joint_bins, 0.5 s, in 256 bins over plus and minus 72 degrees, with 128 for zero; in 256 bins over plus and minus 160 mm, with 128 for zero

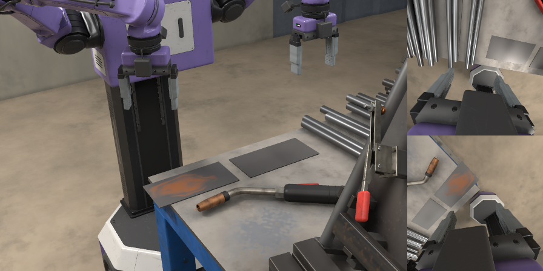R joints 139 39 51 105 96 97 -127, 468 -175 194, -3 -1 -100, -55 -83 3, 94. L joints 151 38 32 102 -22 -88 60, 492 250 194, 0 0 -100, 0 -100 0, 94. Torso joints 583. Camera 1442 -517 633, -80 38 -46, 46 89 -7

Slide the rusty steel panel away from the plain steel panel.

112 117 128 115 129 117 167 255 128 128 128 128 128 128 128 255 128
